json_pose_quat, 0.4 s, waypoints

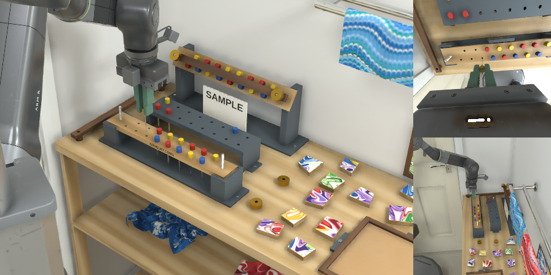R 449 -408 139, 0 0 -100, -90 -43 0, 11. Camera -747 37 944, 73 -37 -57, -44 -90 1
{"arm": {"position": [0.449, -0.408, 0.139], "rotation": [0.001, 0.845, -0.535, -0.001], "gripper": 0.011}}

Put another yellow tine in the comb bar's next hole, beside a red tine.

{"arm": {"position": [0.448, -0.409, 0.096], "rotation": [-0.001, 0.846, -0.534, -0.003], "gripper": 0.000}}
